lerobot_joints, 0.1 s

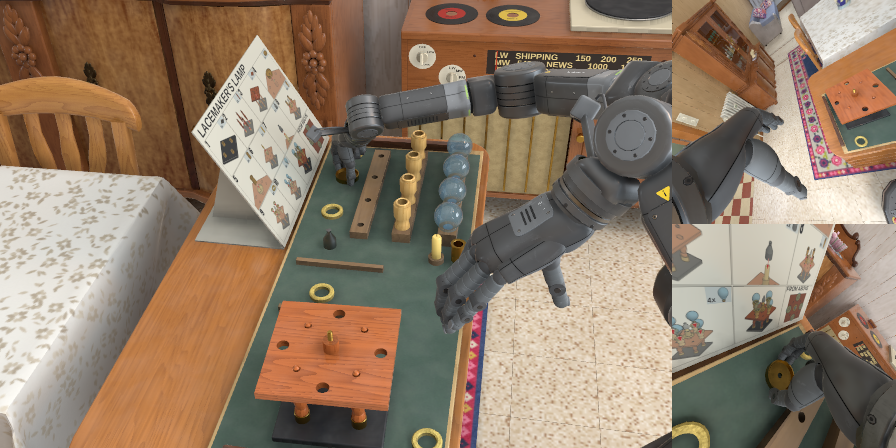R joints 54 56 -57 59 35 -74 82, 516 -611 27, 0 -1 -100, 25 -97 1, 45, tips 15 16 124, 24 76 125, 6 77 125, -10 40 61, -21 40 55. L joints 115 59 -67 117 90 -104 57, 380 244 432, 0 0 -100, -100 0 0, 96, tips 15 12 123, 21 -106 124, 4 -106 125, -13 -107 122, -28 -104 102. Torso joints 368. Base. Camera 545 818 994, 0 -79 -61, -100 4 -6
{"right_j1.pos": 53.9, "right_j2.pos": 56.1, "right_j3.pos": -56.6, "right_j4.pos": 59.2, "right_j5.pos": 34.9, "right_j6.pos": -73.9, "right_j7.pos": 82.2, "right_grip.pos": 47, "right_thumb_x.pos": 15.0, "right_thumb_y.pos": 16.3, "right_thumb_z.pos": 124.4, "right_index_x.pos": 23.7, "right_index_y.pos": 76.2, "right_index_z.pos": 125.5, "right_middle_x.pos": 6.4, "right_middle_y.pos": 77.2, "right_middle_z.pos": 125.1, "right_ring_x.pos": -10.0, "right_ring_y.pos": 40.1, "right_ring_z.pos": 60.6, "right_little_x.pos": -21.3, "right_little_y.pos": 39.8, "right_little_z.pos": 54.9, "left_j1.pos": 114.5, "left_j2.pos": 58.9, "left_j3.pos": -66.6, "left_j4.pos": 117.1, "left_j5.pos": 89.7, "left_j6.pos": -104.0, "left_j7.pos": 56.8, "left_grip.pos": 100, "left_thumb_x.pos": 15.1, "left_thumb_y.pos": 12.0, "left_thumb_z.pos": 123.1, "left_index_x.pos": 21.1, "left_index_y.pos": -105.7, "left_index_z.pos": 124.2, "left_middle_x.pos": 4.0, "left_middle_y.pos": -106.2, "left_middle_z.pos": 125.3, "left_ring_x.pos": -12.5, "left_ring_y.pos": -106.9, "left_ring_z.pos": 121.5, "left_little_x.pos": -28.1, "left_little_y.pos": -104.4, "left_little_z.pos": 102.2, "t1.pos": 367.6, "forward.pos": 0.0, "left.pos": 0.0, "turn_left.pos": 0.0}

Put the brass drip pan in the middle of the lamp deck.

{"right_j1.pos": 54.1, "right_j2.pos": 56.5, "right_j3.pos": -56.5, "right_j4.pos": 60.2, "right_j5.pos": 35.0, "right_j6.pos": -74.7, "right_j7.pos": 82.1, "right_grip.pos": 32, "right_thumb_x.pos": 15.9, "right_thumb_y.pos": 30.7, "right_thumb_z.pos": 122.4, "right_index_x.pos": 22.8, "right_index_y.pos": 68.6, "right_index_z.pos": 124.5, "right_middle_x.pos": 6.3, "right_middle_y.pos": 69.2, "right_middle_z.pos": 123.3, "right_ring_x.pos": -10.0, "right_ring_y.pos": 41.1, "right_ring_z.pos": 57.6, "right_little_x.pos": -21.3, "right_little_y.pos": 40.8, "right_little_z.pos": 52.9, "left_j1.pos": 114.5, "left_j2.pos": 59.0, "left_j3.pos": -66.6, "left_j4.pos": 117.1, "left_j5.pos": 89.7, "left_j6.pos": -104.0, "left_j7.pos": 56.8, "left_grip.pos": 100, "left_thumb_x.pos": 15.1, "left_thumb_y.pos": 12.0, "left_thumb_z.pos": 123.1, "left_index_x.pos": 21.1, "left_index_y.pos": -105.7, "left_index_z.pos": 124.2, "left_middle_x.pos": 4.0, "left_middle_y.pos": -106.2, "left_middle_z.pos": 125.3, "left_ring_x.pos": -12.5, "left_ring_y.pos": -106.9, "left_ring_z.pos": 121.5, "left_little_x.pos": -28.1, "left_little_y.pos": -104.4, "left_little_z.pos": 102.2, "t1.pos": 367.6, "forward.pos": 0.0, "left.pos": -0.1, "turn_left.pos": 0.0}
